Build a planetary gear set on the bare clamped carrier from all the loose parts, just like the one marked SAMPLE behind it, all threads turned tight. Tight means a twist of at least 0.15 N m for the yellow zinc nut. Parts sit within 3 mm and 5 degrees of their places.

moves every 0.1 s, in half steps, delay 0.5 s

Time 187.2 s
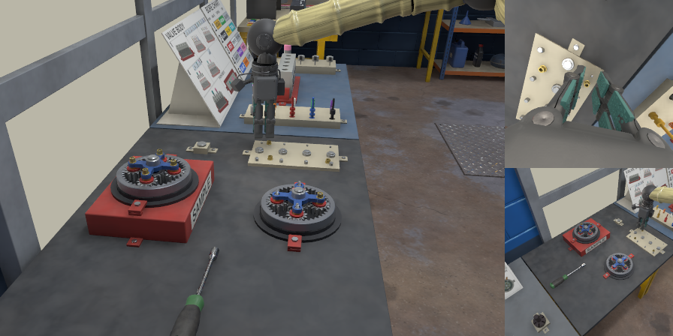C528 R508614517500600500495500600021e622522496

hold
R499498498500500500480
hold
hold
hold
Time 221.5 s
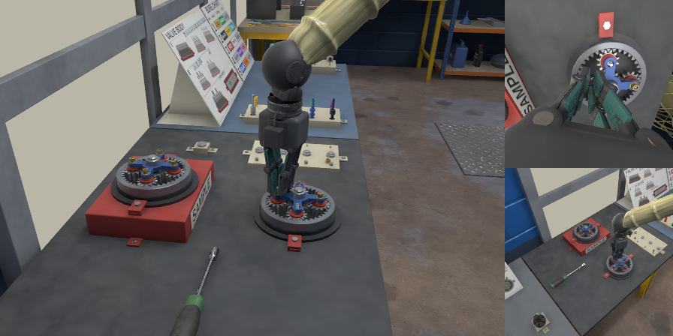C528 R514609441500600500586500450009e609480467

hold
R495500494500470500500
R489500489500424500500e500534533
R490502487502394499500e502550544
R494502487502386499500e505550542
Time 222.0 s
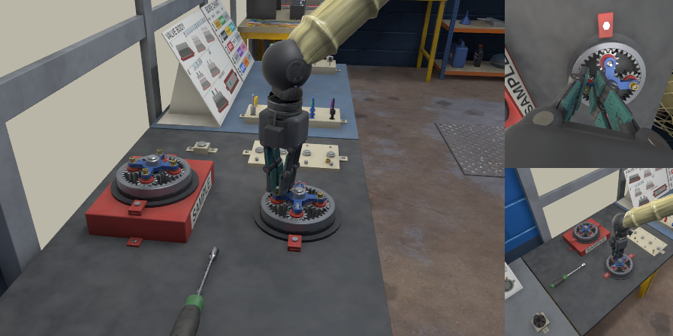C528 R514609441500600500586500450014e609480467

R497502487500414500500e505536529
R498498491500460500486e503516513
Re501504504
hold
hold
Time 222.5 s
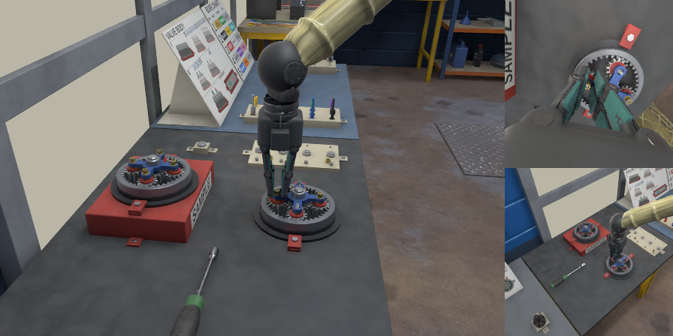C528 R512609439500600500600500505014e609486472

hold
R500500500498524501500
R500500500498556501500
R502500499500578500500e490464467
R499500498502586499500
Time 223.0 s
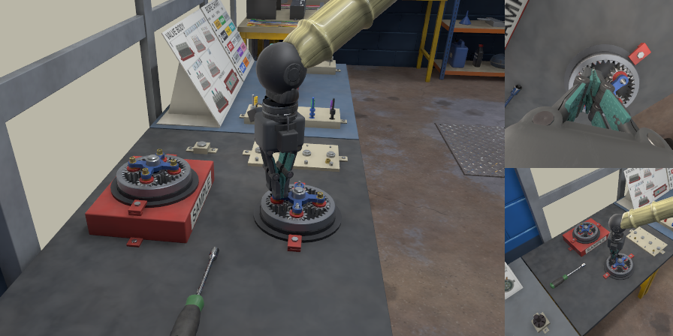C528 R512609438500600500594500533002e610491476

R500500500500586500500e485462461
R502500499500584500500
R502498499500562500500e491474469
R500498500500530500500
hold
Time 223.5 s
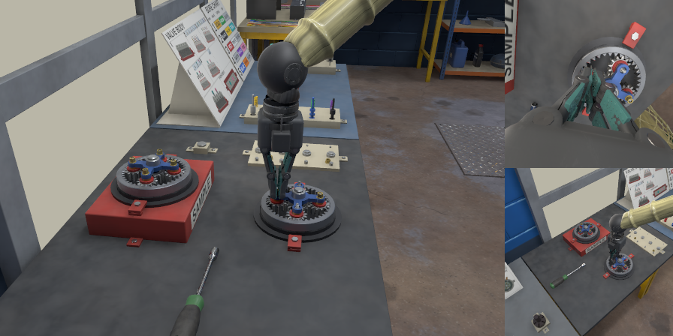C528 R512609438500600500600500491003e609487472

R500498500500502500500
R500498500500502500510
R500496500500502500508
R502494499
R502484499
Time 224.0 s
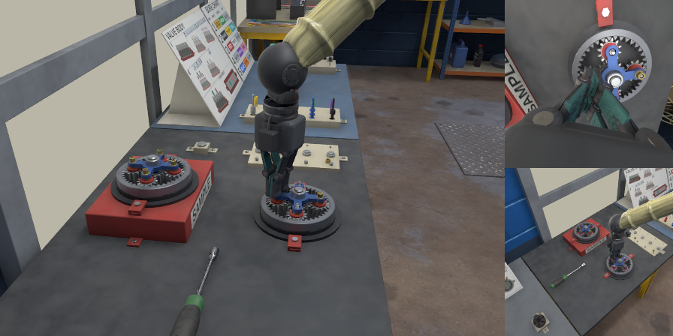C528 R512610438500600500582500443000e606479464

R502472499500500500518
R502464499
R500460500
R500462500
hold
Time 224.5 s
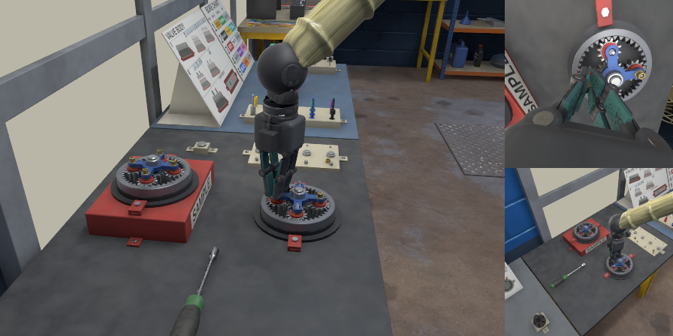C528 R512610438500600500582500443010e606479464

hold
hold
hold
hold
hold
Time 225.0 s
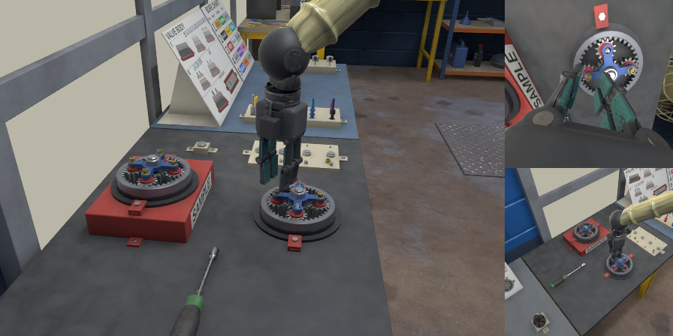C528 R513603437500600500582501443031e609477463

hold
hold
hold
R500490503500496500500
R499482511502486499503e513506513
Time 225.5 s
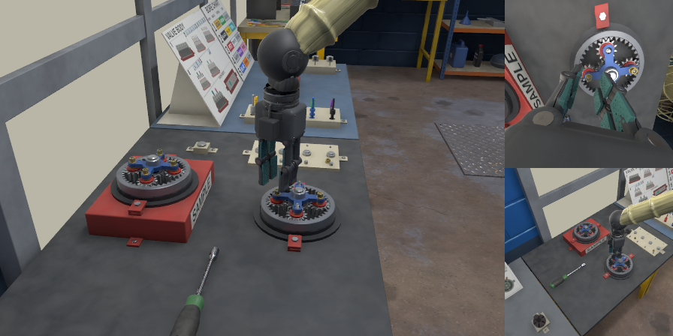C528 R512604438500600500582500443032e608477463

R499488531506464498500e513518526
R498502552509440495500e510530535
R496514572512418496500e514540543
R495516583514402499500e523546548
R494514589517396502500e535546551
R495514588518396504500e544548552
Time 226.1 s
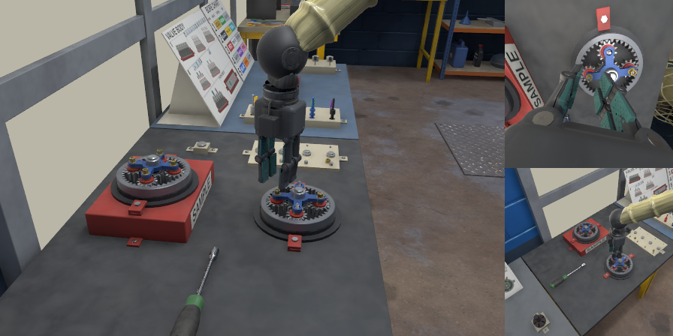C528 R512602439500600501584500447032e610477464

R493516585516398508500e555552556
R492514580513402510500e563558557
R494514576511410511500e566564555
R495512571510416513500e567568552
R495512565507420512500e564572549
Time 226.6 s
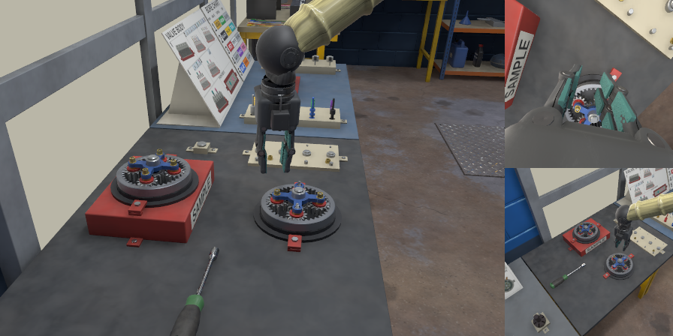C528 R511605458497599511598500520035e616488476

R494510561504426512500e558574544
R495510558504430512500e555586543
R497508548503440510500e543576535
R500506536501456507500e529548520
R496502518501474504500e513526510
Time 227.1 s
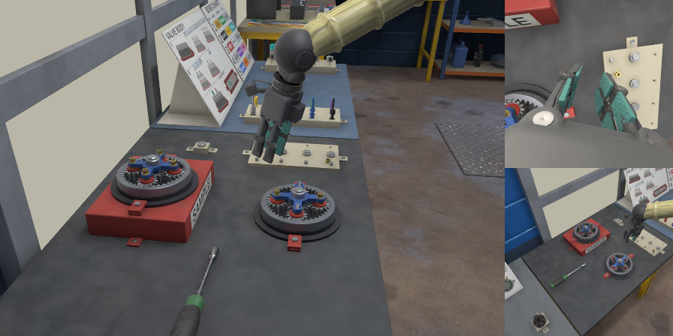C528 R509609480478597511547500588035e632504491

Re505510503
R500498497
hold
hold
hold
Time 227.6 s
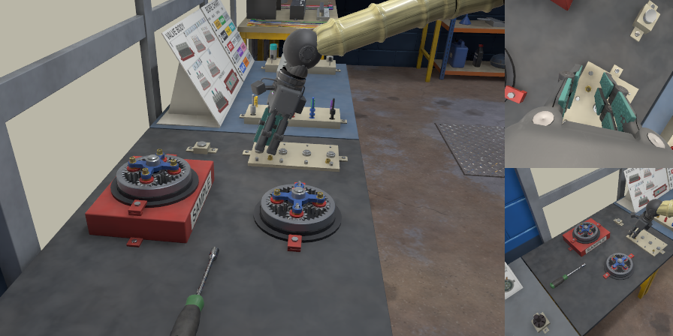C528 R509612494467594496490501600035e644522500

R498512497500498500485
R499524496500496500500
R499530498
R500526500500498500500
R500514497
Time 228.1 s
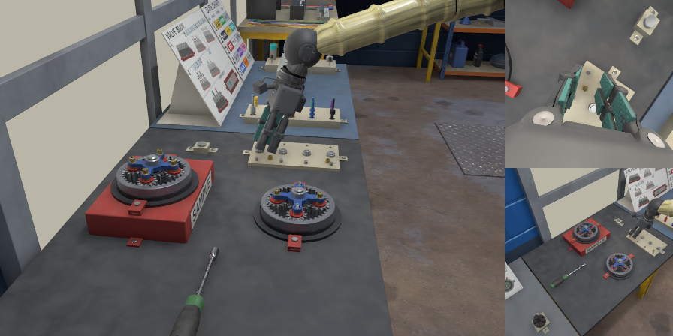C528 R509611495466594495486500599035e645524501

hold
hold
R500498500500500500480
hold
hold
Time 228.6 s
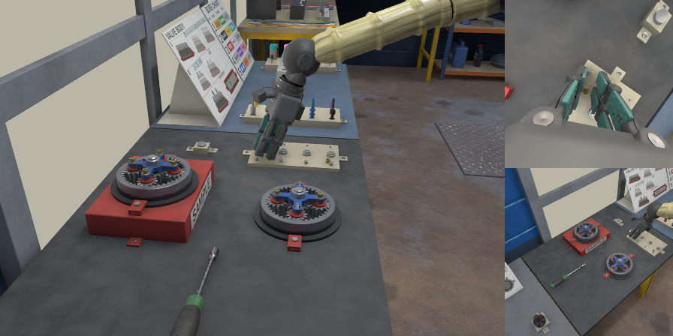C528 R508617495467594494484500599020e643525501

hold
hold
hold
R501486494
R505472483500498500500
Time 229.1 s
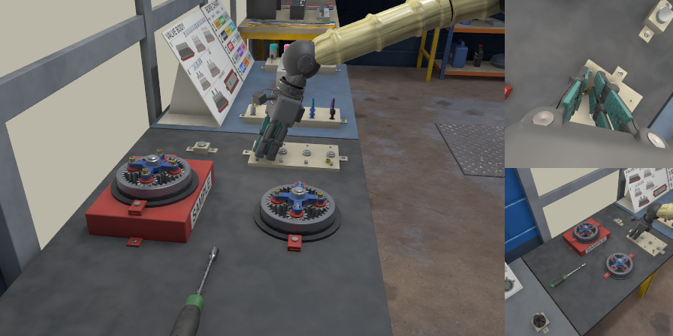C528 R508618495467594494484500599009e643525501

R511466453500492500500
R519468421500486500500e520492499
R526468395500482500500e522492498
R532466380500480500500e518488496
R533466371500478500500
R533464371499478498500
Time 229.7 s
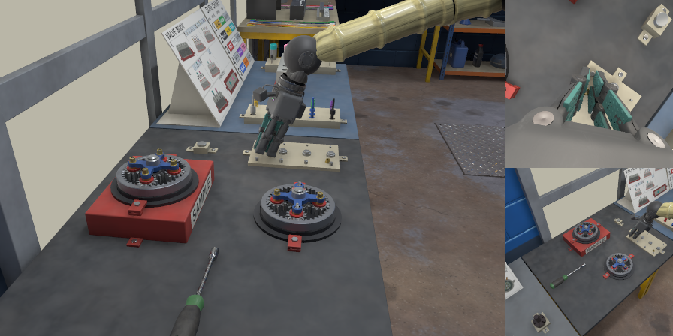C528 R509614492466594494483500598009e644524501

R530470387499480498500
R525478406499484498500e496486495
R516496439497490500500e494498499
R508512471497494500500
R501512489
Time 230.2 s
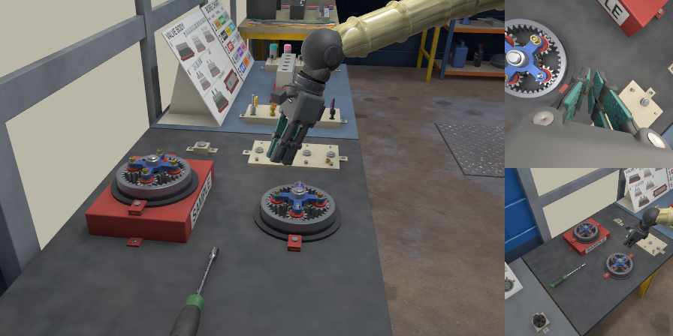C528 R517605463467594489466499594009e648521500

hold
hold
hold
R500506500
R501512502
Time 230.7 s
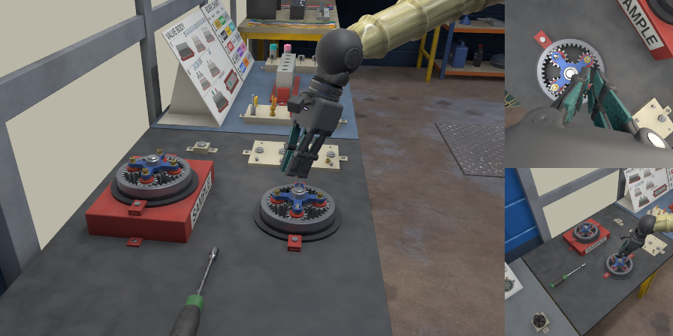C528 R521603446469594485456500590009e647517498

R501514502
R500512500
R499508498
hold
hold
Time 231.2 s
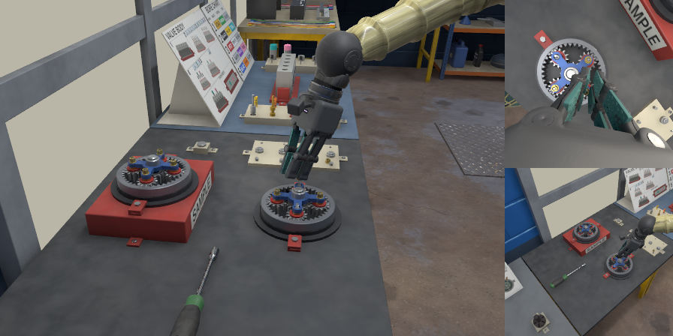C528 R521605445469594485456500590009e647517498

R498500501500532497500
R497500505501566494500e471422464
R498500507501580492500
R498500507501582492500
R499500508498584491500
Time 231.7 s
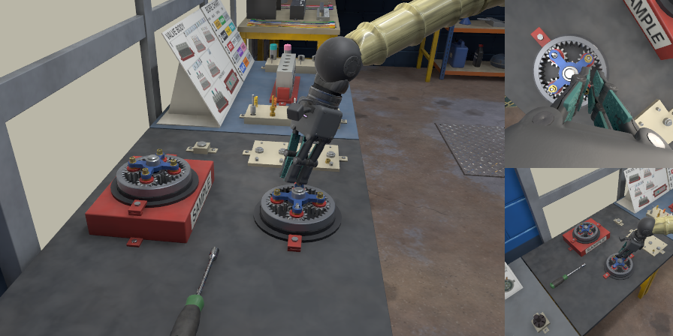C528 R521607446469594485456500590009e646518499

R502500509497590492500e448442457
R503500510495596491500e446450458
R506500511494600492500e445452457
R509500511494606492500e448458457
R512500508493610495500e453464460
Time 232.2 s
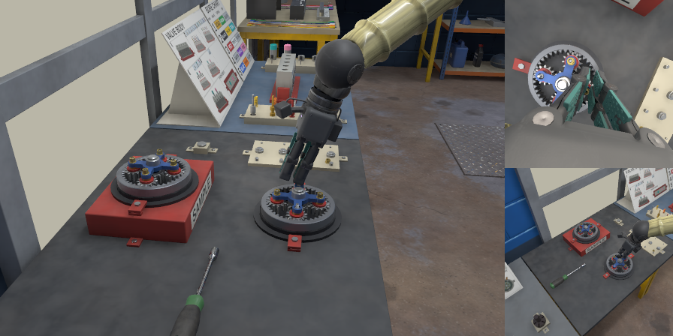C528 R521607447471595505516500599009e639501490

R513500507492610496500e463470466
R515500503492610499500e471474470
R517500502490612500500e480478475
R516500498491610502500e489476476
R515500496492610503500e491476476
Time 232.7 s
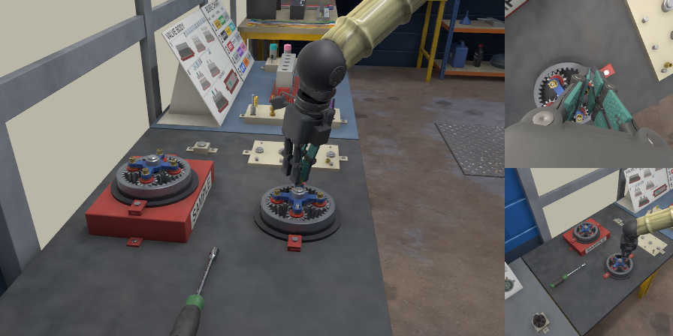C528 R522607450490598519589500546009e625488479

R513500494494598505500e497478477
R509500495495570504500e499482483
R505500496498546501500e499486486
R505500496500538503500
R503500495500538503500e487466462
